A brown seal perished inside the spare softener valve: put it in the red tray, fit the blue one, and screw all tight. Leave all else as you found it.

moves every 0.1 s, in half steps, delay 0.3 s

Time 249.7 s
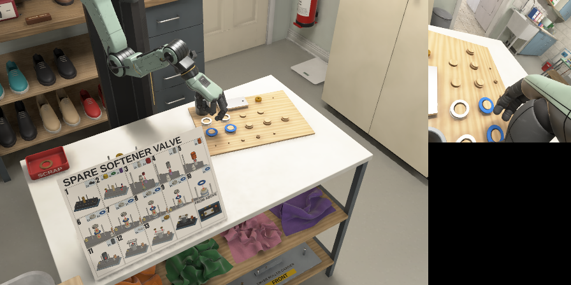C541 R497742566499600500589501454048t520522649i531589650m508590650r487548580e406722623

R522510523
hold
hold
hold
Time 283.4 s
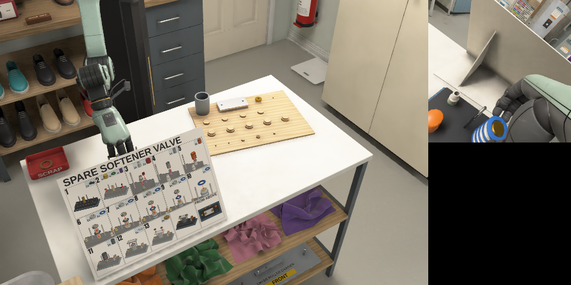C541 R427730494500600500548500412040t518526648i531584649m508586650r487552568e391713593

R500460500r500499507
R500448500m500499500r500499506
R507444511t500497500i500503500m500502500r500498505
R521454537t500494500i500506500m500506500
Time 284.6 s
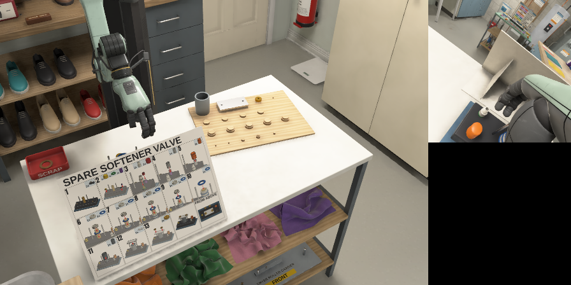C541 R442718519500600499548500412067t519513648i531599649m508600650r487549580e397716601

R554520587
R552520585
R552520585501498498500
R552520585
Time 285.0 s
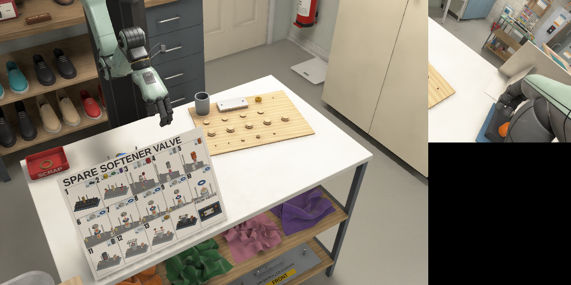C541 R454722538500600499549500413067t519513648i531599649m508600650r487549580e399721614

R551520587
R551520587503498500500
R552520585
R552520585
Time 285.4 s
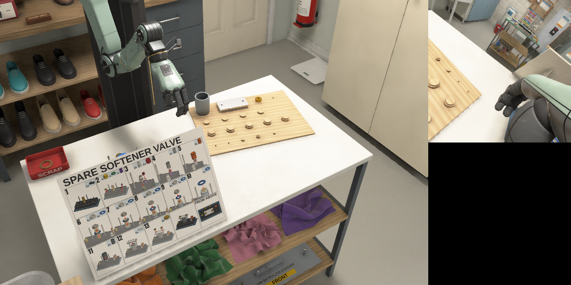C541 R466726557500600499550499413067t519513648i531599649m508600650r487549580e399724626

R551518584500498500500
R547518579
R540516568
R530512549
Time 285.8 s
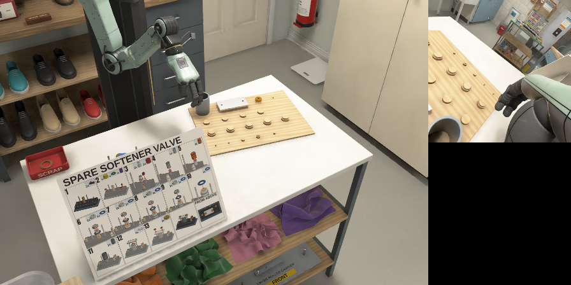C541 R477731577500600499550500414067t519513648i531599649m508600650r487549580e398725634

R517506529503498500500
R508502512
hold
hold
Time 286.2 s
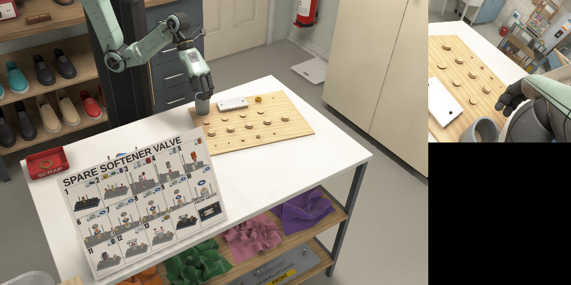C541 R485734590499600499551500414067t519513648i531599649m508600650r487549580e399726638

R500516500
R500534500
R499540502
R500536500t500504500i500498500m500498500
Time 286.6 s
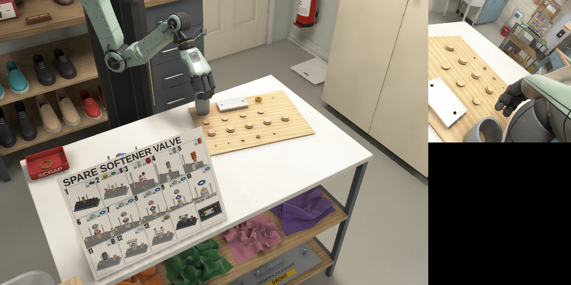C541 R486734591500600500551500414067t519513648i531599649m508600650r487549580e400726638

R500522500t500507500i500494500m500495500
R500508500t500510500i500491500m500492500
Rt500511500i500489500m500490500
Rt501500500i499500500m500501500
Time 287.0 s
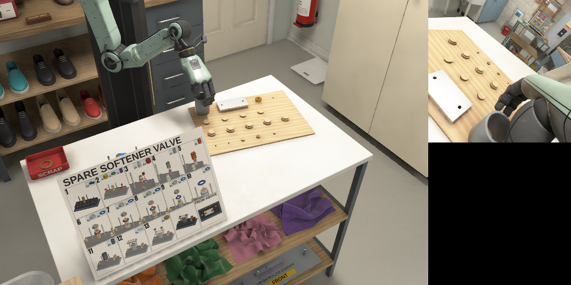C541 R486743591499600500551501414065t519515648i531598649m508599650r487549580e396726639

Rt501507499i499498500m500498499r500500498
Rt502516497i499494499m500495498r500500496
Rt501522496i499489498m500490497
Rr500500496
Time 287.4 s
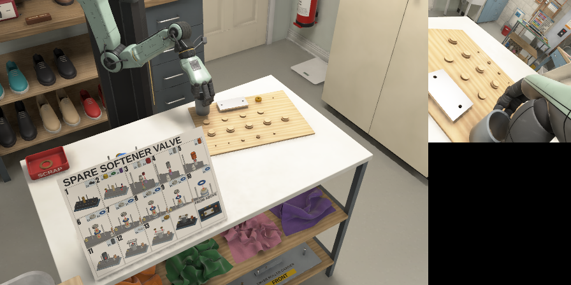C541 R486743591500600500551500414054t519520648i531592650m508593650r487549580e395727640

Rt501521496i499487498m500489497r500500497
Rm499489498r500500497
Rr500500497
Rr500501497
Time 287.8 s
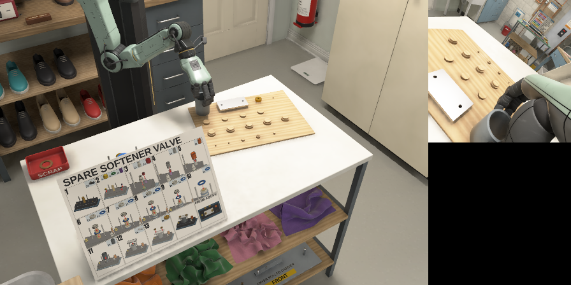C541 R486743591500600500551500414050t519523648i531592649m508592649r487549575e395727640

hold
R500498500m500490498r500501497
R500484500
R497468498
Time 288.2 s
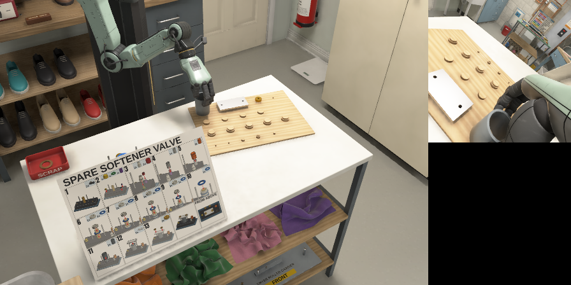C541 R486743591500600500551500414050t519523648i531591649m508591649r487549571e395727640

R486452476r500501498
R471444453
R458448433500502500500
R451458420
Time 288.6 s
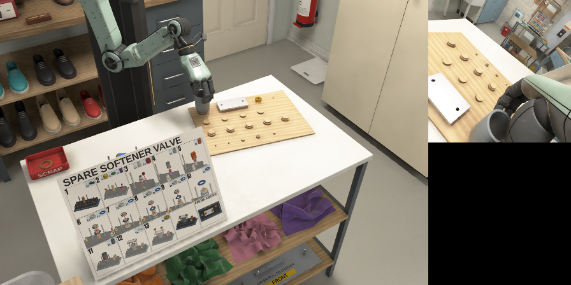C541 R485738590500600500552500414050t519523648i531591649m508591650r487550569e397726639

R448464415
R449466413
R449466413
R446464413499502502500
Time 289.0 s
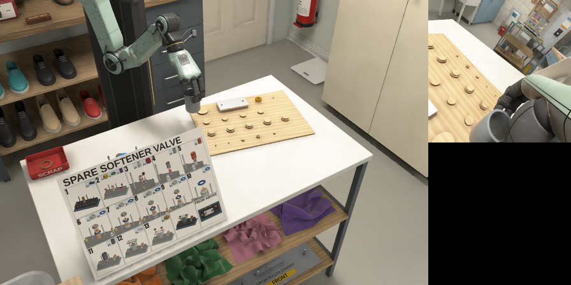C541 R476727574500600500551500414050t519523648i531591649m508591650r487551567e400725634

R446466413
R448466415
R448464415500502500500
R448464415
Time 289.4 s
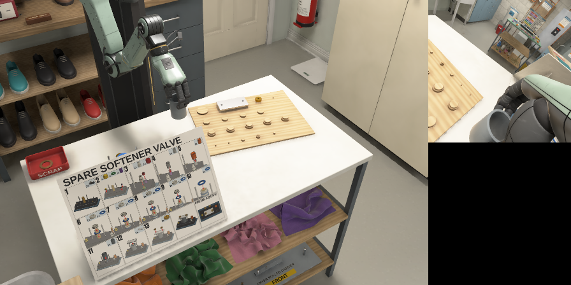C541 R464720555500600500550500414050t519523648i531591649m508591650r487551567e402723624

R448466415497502500500
R448466415
R448466415500502500500
R448470412500502500500
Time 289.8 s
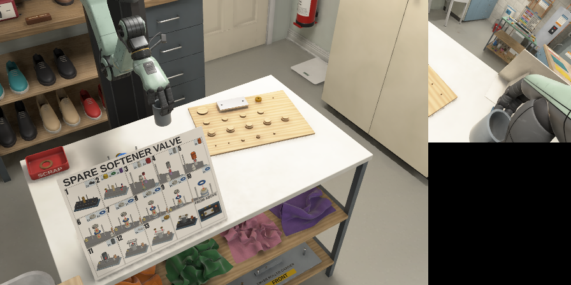C541 R452712536500600501550501413050t519523648i531591649m508591650r487551567e402719610

R446482411
R446494411497502500500
R448500415
R453502421
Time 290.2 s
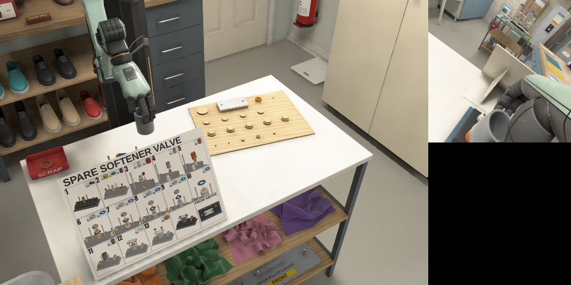C541 R440706516500600501549501413050t519523648i531591649m508591650r487551567e400712595

R463504440
R474502459
R488500480497502500500
hold
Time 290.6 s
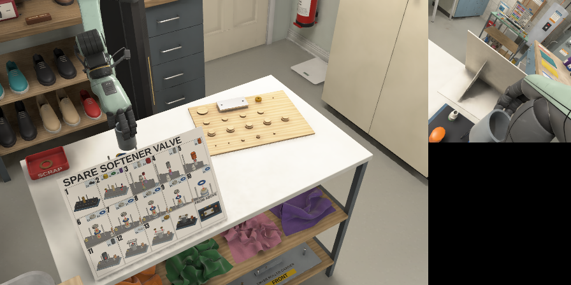C541 R429706498500600501548501413050t519523648i531591649m508591650r487551567e395706584

hold
hold
R500516500
R499532502
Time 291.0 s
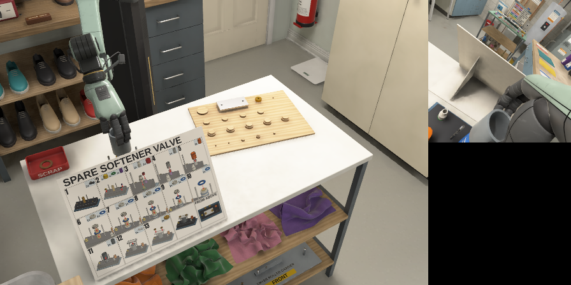C541 R427706494500600500548500412050t519523648i531591649m508591650r487551567e393704582

R500536503
R499530502
R499524502
R500516500
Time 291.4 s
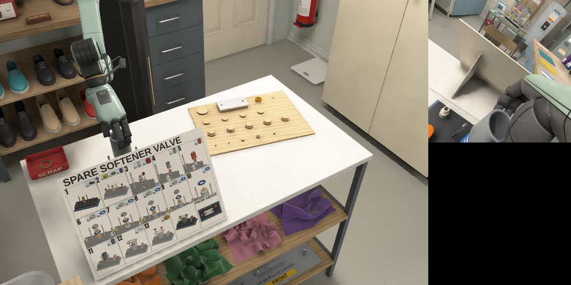C541 R427711494500600500548500412050t519523648i531591649m508591650r487551567e393706584

R500508500
hold
hold
hold
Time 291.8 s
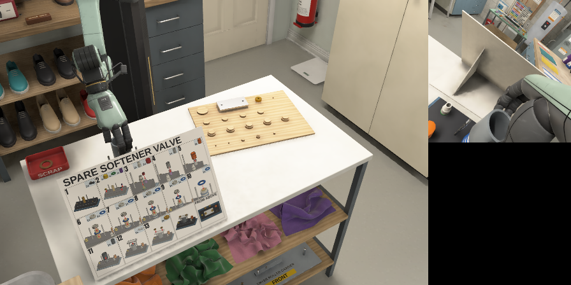C541 R427716494500600500548500412050t519523648i531591649m508591650r487551567e392708586

R500514500
R500530500
R502538501
R500538500
R499538502
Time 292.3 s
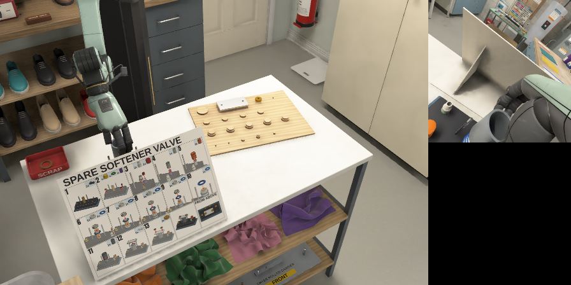C541 R427718494500600500548500412050t519523648i531591649m508591650r487551567e392709587

R499538502
R500534500
R500530500t500516497i499491499m500493498r500501500
R500518500t500506500i500497500m500497500r500501500
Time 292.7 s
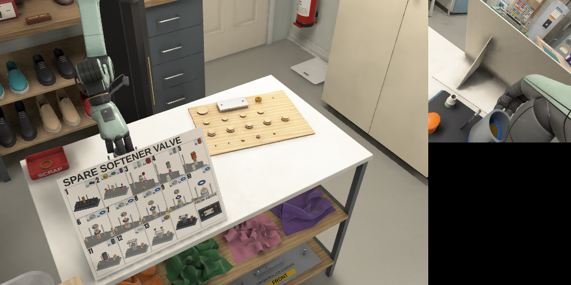C541 R427727494500600500548500412050t519523648i531591649m508591650r487551567e391711591

R500506500t500499500i500501500m500501500r500499500
Rr500499500
Ri500501500m500501500
Rt501500500i500501500m500501500
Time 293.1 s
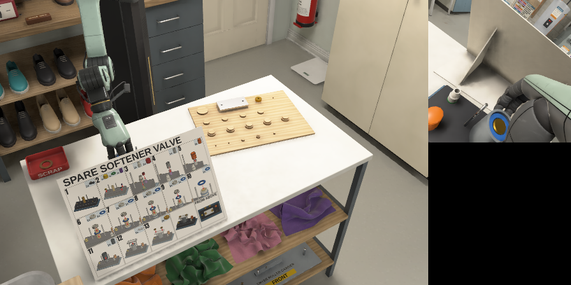C541 R427732494500600500548500412051t519522648i531592650m508592650r487552567e391713594

Rt500498500i500503500m500503500
Rt500492500i500507500m500507500r500499503
Rt500491500r500499506
R500488500t500494500m500504500r500499506
R500470500r500499507
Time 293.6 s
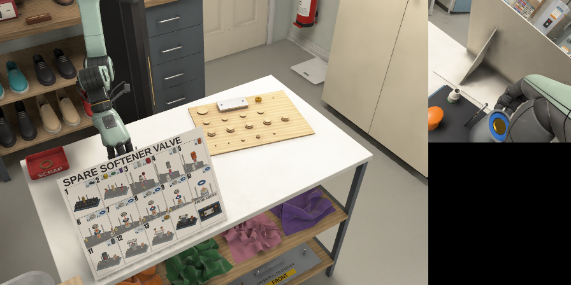C541 R427732494500600500548500412056t519519648i531595650m508595650r487551567e391713594

R500450500r500499506
R500436500r500499505
R512438514r500500503
R531454538503502500500
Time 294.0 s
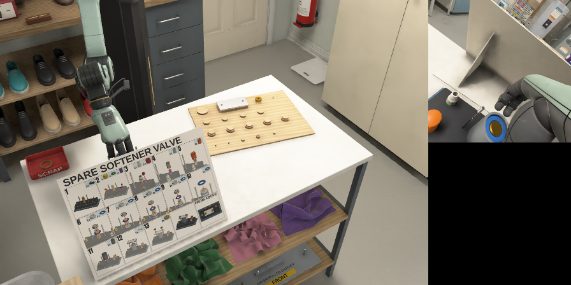C541 R427728494500600499548500412069t519512648i531600650m508600650r487549575e391712593

R549476560502504501500
R562496573500504500500
R567512579500504500500
R566518581502504501500
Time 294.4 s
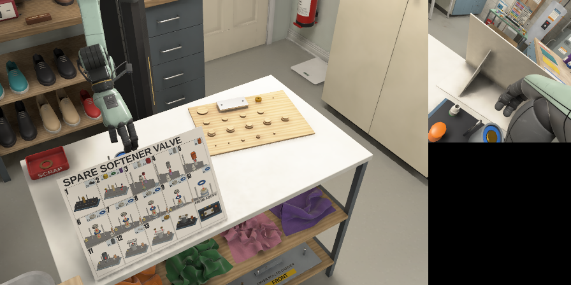C541 R431716500500600500547500412069t519512648i531600650m508600650r487548579e394710590

R567522579503504500500
R566524578
R566524578500504500500
R566526578500504500500
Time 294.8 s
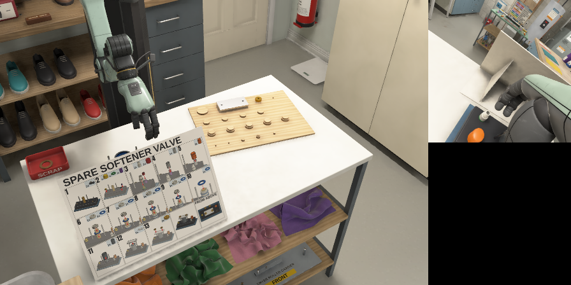C541 R446718517500600499543500410069t519512648i531600650m508600650r487549579e399715601

R566528578500504500500
R566528578
R566528578503502500500
R564528577503504500500
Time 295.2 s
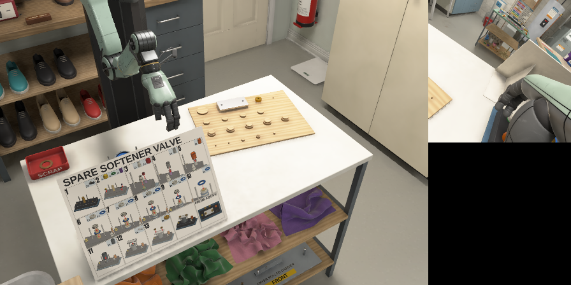C541 R461724535500600499541499409069t519512648i531600650m508600650r487549579e403720613

R564526577501504498500
R566528578500504500500
R566528578500504500500
R566526578501504498500
